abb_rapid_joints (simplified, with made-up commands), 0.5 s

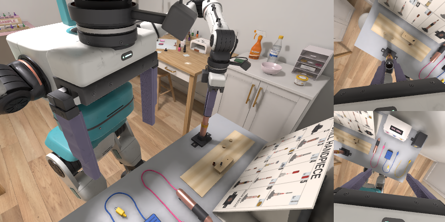R joints 147 40 -117 99 -47 98 -129, 388 -208 356, 0 0 -100, 0 -100 0, 128. L joints 126 46 -121 114 111 -78 84, 409 210 165, 0 0 -100, 42 -91 0, 27. Torso joints 329. Base. Camera 556 -362 588, -39 69 -61, 85 52 4
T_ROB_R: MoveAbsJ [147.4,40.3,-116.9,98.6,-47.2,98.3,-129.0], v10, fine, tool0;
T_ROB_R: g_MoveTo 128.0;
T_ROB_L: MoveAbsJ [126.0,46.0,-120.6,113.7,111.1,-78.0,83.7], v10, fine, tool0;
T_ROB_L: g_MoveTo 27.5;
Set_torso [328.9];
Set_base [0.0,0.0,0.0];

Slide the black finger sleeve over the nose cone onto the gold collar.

T_ROB_L: MoveAbsJ [125.9,46.0,-120.8,114.3,110.4,-77.6,84.8], v10, fine, tool0;
T_ROB_L: g_MoveTo 0.0;
